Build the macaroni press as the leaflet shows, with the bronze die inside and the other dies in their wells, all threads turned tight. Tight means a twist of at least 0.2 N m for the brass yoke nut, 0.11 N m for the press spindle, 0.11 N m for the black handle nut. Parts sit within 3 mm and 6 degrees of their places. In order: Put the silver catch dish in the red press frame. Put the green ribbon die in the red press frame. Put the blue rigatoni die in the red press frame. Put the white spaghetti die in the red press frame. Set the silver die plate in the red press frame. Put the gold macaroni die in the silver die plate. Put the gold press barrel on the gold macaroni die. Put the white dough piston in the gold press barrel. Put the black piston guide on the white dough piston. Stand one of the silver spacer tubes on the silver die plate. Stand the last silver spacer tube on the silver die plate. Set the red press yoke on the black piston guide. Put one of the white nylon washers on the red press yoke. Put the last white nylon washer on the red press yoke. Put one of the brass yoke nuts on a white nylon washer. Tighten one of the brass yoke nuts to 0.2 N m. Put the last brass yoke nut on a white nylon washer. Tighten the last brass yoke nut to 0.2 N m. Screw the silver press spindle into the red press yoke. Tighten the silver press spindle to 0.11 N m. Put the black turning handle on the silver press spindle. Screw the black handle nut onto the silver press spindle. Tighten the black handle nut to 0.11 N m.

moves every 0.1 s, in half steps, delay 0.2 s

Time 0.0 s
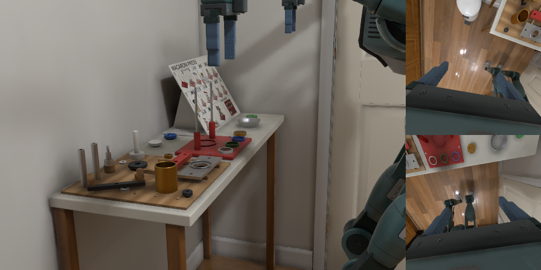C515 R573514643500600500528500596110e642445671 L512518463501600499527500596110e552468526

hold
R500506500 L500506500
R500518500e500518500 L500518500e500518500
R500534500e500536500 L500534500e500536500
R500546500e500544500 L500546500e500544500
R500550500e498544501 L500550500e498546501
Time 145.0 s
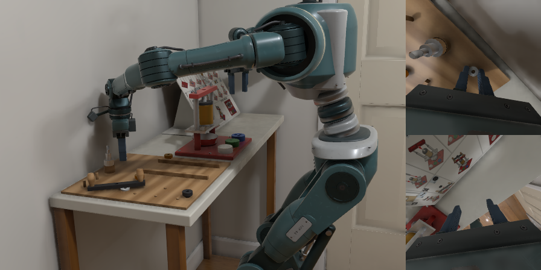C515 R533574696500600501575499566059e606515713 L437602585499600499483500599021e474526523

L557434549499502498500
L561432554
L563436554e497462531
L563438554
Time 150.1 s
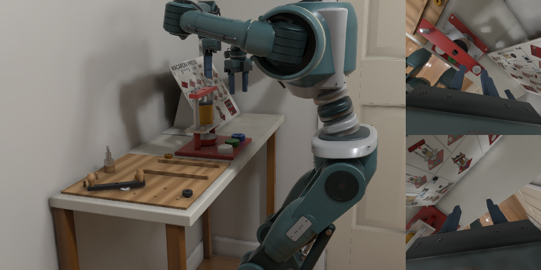C515 R533574696500600501575499566059e606514713 L501549638498600500487500599039e484499565

L443506410
L443514410
L446520411
L445526409
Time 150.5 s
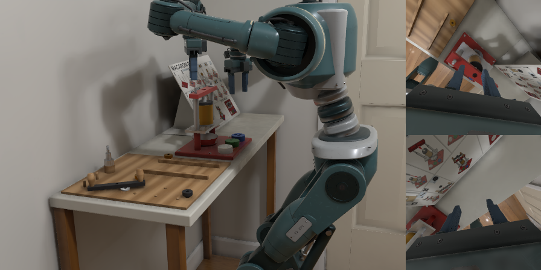C515 R533574696500600501575499566059e606515713 L488550618498600500488500599039e477499544

L445530409
L448532412497502499500
L450536412
L451538414e509520416
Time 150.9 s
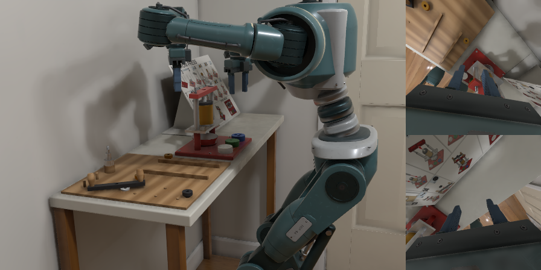C515 R533574696500600501575499566059e606515713 L476556598499600500488500599039e475504523

L451542414500500500500e515516420
L453544413
L454546415
L454548417500502500500
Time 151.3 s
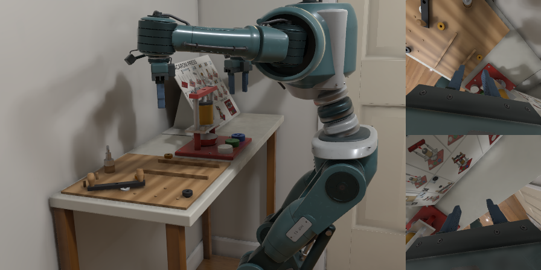C515 R533574696500600501575499566059e606515713 L467564581499600499489500599039e477508509

L454548417
L456550416
L456552416
L456554416
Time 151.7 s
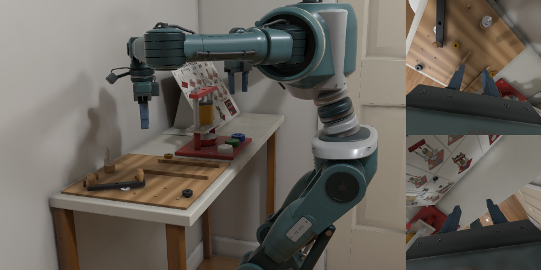C515 R533574696500600501575499566059e606515713 L456576560500600499490500600039e484515491

L457554420
L459556419e521510471
L462554427498502501500
L466550436
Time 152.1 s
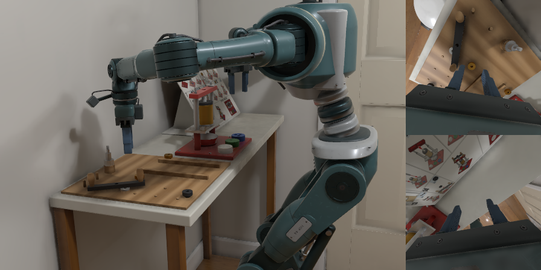C515 R533574696500600501575499566059e606515713 L447589542500600499490501600039e490519482

L477540455
L487526475
L495512491
hold
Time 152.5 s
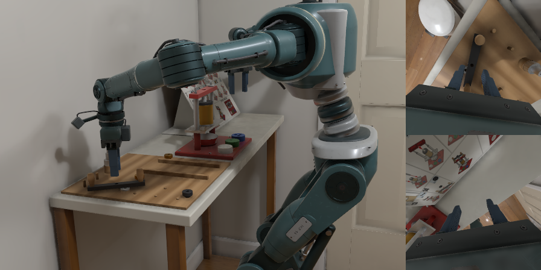C515 R533574696500600501575499566059e606515713 L441597531500600499491501600039e491521480

hold
hold
L500500500
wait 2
L500506500
L501514502
L501526502
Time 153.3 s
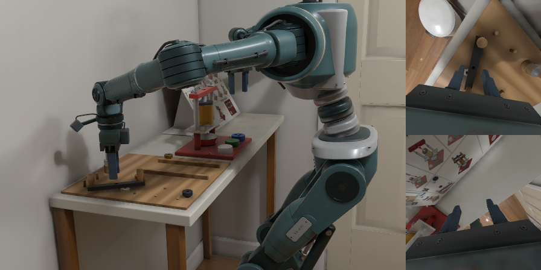C515 R533574696500600501575499566059e606515713 L441598531500600499491501600039e491521480

L500532500
L500528500
L500516500
L500508500
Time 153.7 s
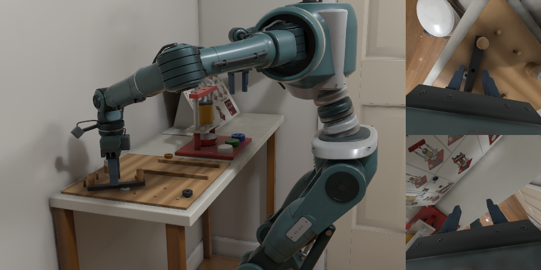C515 R533574696500600501575499566059e606515713 L441604531500600498491502600039e491523481

L500502500502500499460
L500502500
hold
hold
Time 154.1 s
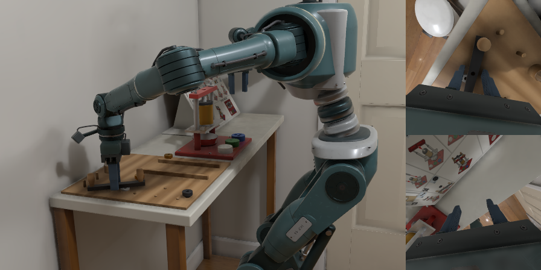C515 R533574696500600501575499566059e606515713 L441605531500600499491501600030e491524481

hold
hold
L500490500500496500500
L498480501498492501500
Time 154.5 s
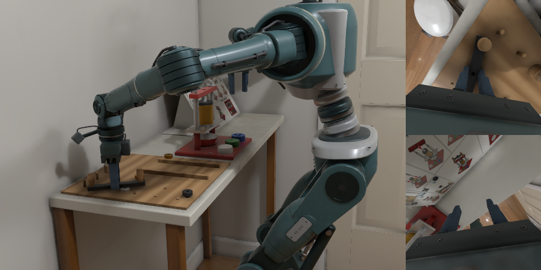C515 R533574696500600501575499566059e606515713 L441606531500600499491501600022e491524481

L498474505498480501500
L497476510500470500500
L497480514500464500500
L494482519498464501500
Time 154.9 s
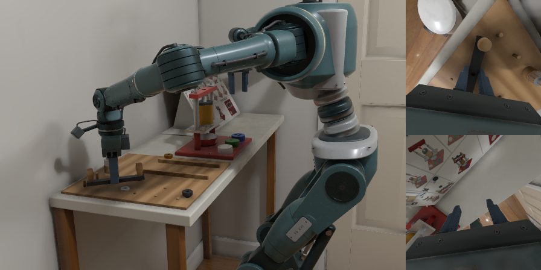C515 R533574696500600501575499566059e606515713 L441601532500600499477501597022e490523481

L494488524499464503500
L492494524499464503500
L492500524498464501500
L493504526500464500500
